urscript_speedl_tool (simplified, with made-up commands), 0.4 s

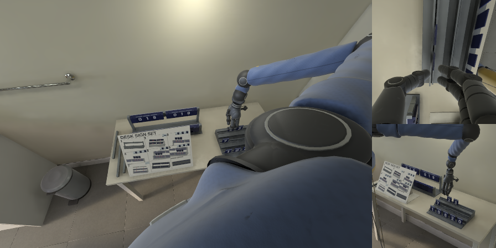R 308 812 623, 0 100 -7, 17 -7 -98, 16, tips 0 -20 176, 15 18 178, -15 19 178. Base. Head -41 52. Camera 954, 0 79 61, 100 0 0

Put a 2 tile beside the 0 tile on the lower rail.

speedl(in_tool([0.050, -0.001, 0.017, 0.00, 0.00, 0.00]), a=5)
rq_move(227)
set_thumb([0.000, 0.000, 0.000])
set_index([0.000, 0.000, 0.000])
set_middle([0.000, 0.000, 0.000])
set_base([0.000, 0.000, 0.000])
set_head([0.00, 0.00])
